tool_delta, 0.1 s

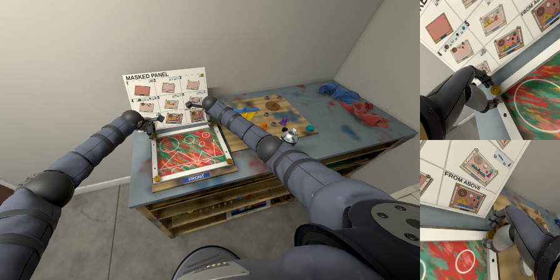R 5 580 636, 0 100 0, 17 0 99, 34, tips 14 22 124, 24 72 126, 7 71 126, -10 40 66, -21 39 60. L -299 579 542, 0 100 0, 18 0 -98, 34, tips 15 -22 124, 23 -70 124, 6 -72 125, -10 -40 66, -22 -39 60. Base. Head -17 49. Camera 1499, 0 75 66, 100 0 0

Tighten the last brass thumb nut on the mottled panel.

R493498499500500500501t500500500i500500500m500499500r500500500l500500500 L505499500500500500501t500500500i500499501m500500500r500500499l500501500 B500500500 E499500
